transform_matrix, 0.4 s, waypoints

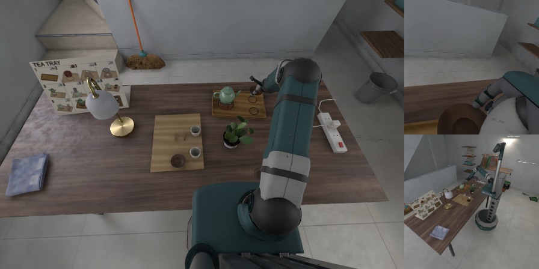R 751 -149 88, 26 29 -92, 74 -67 0, 47, tips 15 4 124, 15 88 126, 6 44 67. Base. Head 0 60. Camera 7 173 848, 50 0 -87, 0 -100 0
matrix: 0.617 0.741 0.263 0.751 0.683 -0.671 0.289 -0.149 0.391 0.001 -0.920 0.088; gripper: 0.047; thumb: 0.015 0.004 0.124; index: 0.015 0.088 0.126; middle: 0.006 0.044 0.067
base: 0.000 0.000 0.000
head: 0.002 1.047

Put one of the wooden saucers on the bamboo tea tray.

matrix: 0.617 0.741 0.263 0.751 0.683 -0.671 0.289 -0.148 0.391 0.001 -0.921 0.045; gripper: 0.032; thumb: 0.015 0.009 0.125; index: 0.015 0.084 0.126
